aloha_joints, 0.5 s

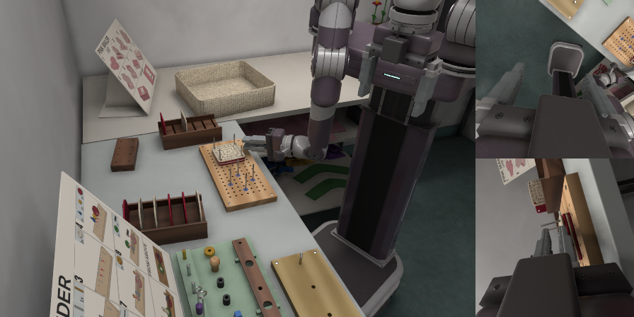R joints -36 80 63 47 98 -80 102, 326 -266 58, 44 -89 -15, -6 14 -99, 15. L joints 1 11 12 102 0 54 -1, 429 198 419, 0 0 -100, 0 -100 0, 94. Torso joints 864. Base. Camera 1049 457 718, -56 -59 -58, -73 68 1
[0.022, 0.199, 0.217, 1.780, -0.002, 0.945, -0.021, 1.00, -0.624, 1.404, 1.108, 0.821, 1.702, -1.392, 1.774, 0.16, 0.864, 0.000, 0.000, 0.000]

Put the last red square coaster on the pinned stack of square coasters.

[0.022, 0.197, 0.229, 1.772, -0.002, 0.942, -0.021, 1.00, -0.514, 1.021, 1.286, 1.064, 1.579, -1.327, 1.739, 0.21, 0.865, 0.000, 0.000, 0.000]
